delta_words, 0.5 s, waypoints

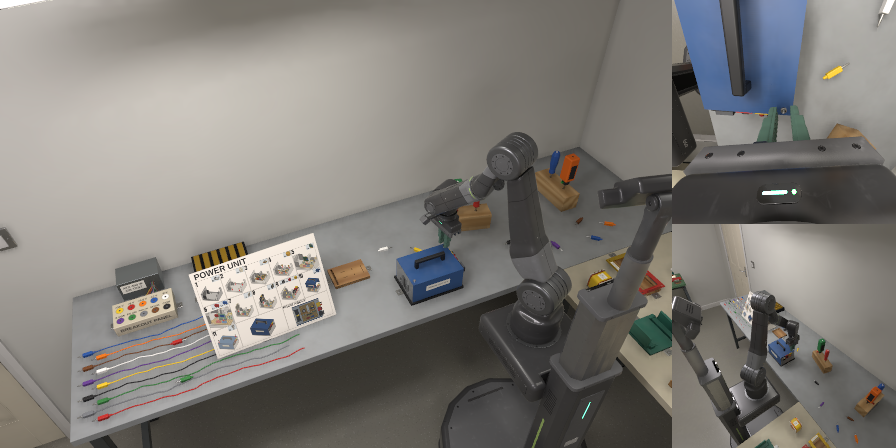R 283 1347 1351, 0 100 0, -49 0 87, 18. Base. Camera 1470, -5 67 74, 100 8 0

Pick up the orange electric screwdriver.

R up 23 near 1 B500500500
